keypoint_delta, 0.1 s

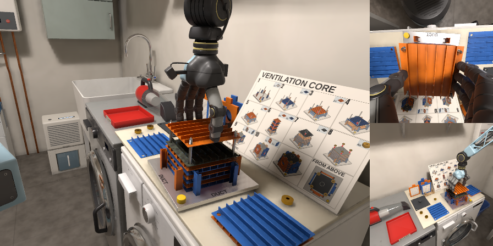R 50 228 599, 0 100 1, -42 -1 91, 114, tips 0 -69 176, 30 68 178, 0 68 179, -30 68 178. Base. Camera 402, 1 36 93, 100 -3 0

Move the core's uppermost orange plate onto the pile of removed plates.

R500481500494499513506500487t500515501i500492501m500493501r500491501 B500500500
